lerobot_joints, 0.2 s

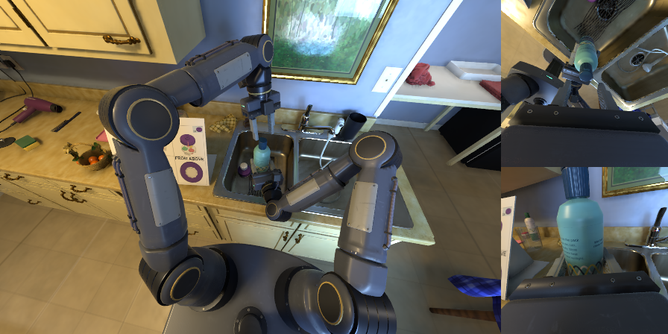R joints -3 63 28 129 -2 -90 136, 483 47 1051, 92 40 0, 40 -92 0, 60. L joints -23 34 4 63 -6 97 -111, 471 43 1211, -20 -17 -97, 64 -76 0, 51. Torso joints 580. Base. Head 10 53. Camera 47 13 1585, 59 10 -80, 17 -99 0
{"right_j1.pos": -2.8, "right_j2.pos": 63.3, "right_j3.pos": 27.7, "right_j4.pos": 129.3, "right_j5.pos": -2.1, "right_j6.pos": -90.0, "right_j7.pos": 136.4, "right_grip.pos": 55, "left_j1.pos": -23.5, "left_j2.pos": 34.5, "left_j3.pos": 3.5, "left_j4.pos": 63.0, "left_j5.pos": -5.8, "left_j6.pos": 97.2, "left_j7.pos": -111.3, "left_grip.pos": 46, "t1.pos": 579.7, "forward.pos": 0.0, "left.pos": 0.0, "turn_left.pos": 0.0, "pan.pos": 9.9, "tilt.pos": 52.9}

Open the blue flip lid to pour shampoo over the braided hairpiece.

{"right_j1.pos": -2.8, "right_j2.pos": 63.2, "right_j3.pos": 27.7, "right_j4.pos": 129.3, "right_j5.pos": -2.1, "right_j6.pos": -90.0, "right_j7.pos": 136.4, "right_grip.pos": 45, "left_j1.pos": -22.8, "left_j2.pos": 34.7, "left_j3.pos": 3.5, "left_j4.pos": 64.8, "left_j5.pos": -5.9, "left_j6.pos": 95.2, "left_j7.pos": -111.7, "left_grip.pos": 46, "t1.pos": 579.8, "forward.pos": 0.1, "left.pos": -0.1, "turn_left.pos": 0.0, "pan.pos": 10.0, "tilt.pos": 52.8}
